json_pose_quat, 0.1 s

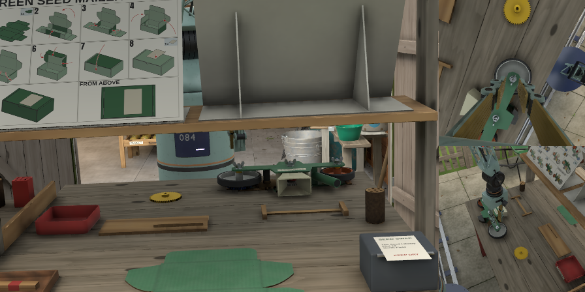R 575 163 990, 0 0 -100, -96 -26 0, 32. Camera 2398 171 1363, -98 -3 -21, -2 100 -5
{"arm": {"position": [0.575, 0.163, 0.990], "rotation": [0.001, 0.794, -0.607, 0.000], "gripper": 0.032}}

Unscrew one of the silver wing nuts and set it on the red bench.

{"arm": {"position": [0.571, 0.164, 0.976]}}
